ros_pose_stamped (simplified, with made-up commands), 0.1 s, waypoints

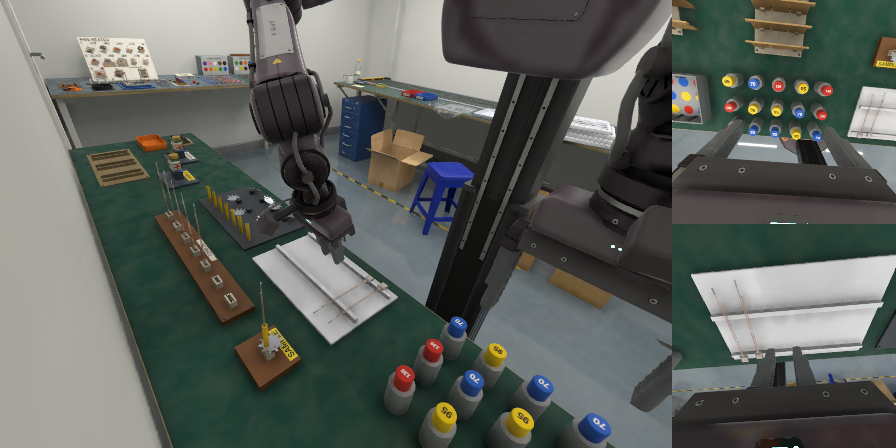R 366 -102 72, -33 0 -94, 0 -100 0, 23. L 406 239 216, 0 0 -100, 0 -100 0, 110. Base. Camera 673 229 430, -57 -61 -54, -75 65 6
right_pose: {position: {x: 0.3658, y: -0.1017, z: 0.0722}, orientation: {x: 0.986, y: -0.001, z: -0.166, w: 0.000}}
right_gripper: {position: 0.0231}
left_pose: {position: {x: 0.4064, y: 0.2395, z: 0.2164}, orientation: {x: 1.000, y: 0.000, z: -0.001, w: 0.000}}
left_gripper: {position: 0.1100}
base: {forward: 0.0000, left: 0.0000, turn_left: 0.000}

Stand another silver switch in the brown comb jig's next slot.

right_pose: {position: {x: 0.3389, y: -0.0672, z: 0.0646}, orientation: {x: 0.959, y: -0.004, z: -0.283, w: 0.000}}
left_pose: {position: {x: 0.4059, y: 0.2394, z: 0.2161}, orientation: {x: 1.000, y: 0.000, z: -0.001, w: 0.001}}
base: {forward: 0.0002, left: 0.0006, turn_left: 0.000}
